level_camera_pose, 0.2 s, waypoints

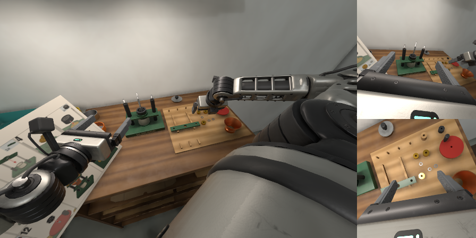R 128 377 451, -6 85 52, 99 0 11, 104. L -208 260 260, 10 17 98, 99 0 -11, 106. Base. Head -44 44. Camera 501, 0 69 72, 100 0 0
R532594363494585552599500511104 L448565315510517598599500489106 B500500500 E500500

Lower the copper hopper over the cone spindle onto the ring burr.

R544597361497586551600500505104 L448565315510517598599500490106
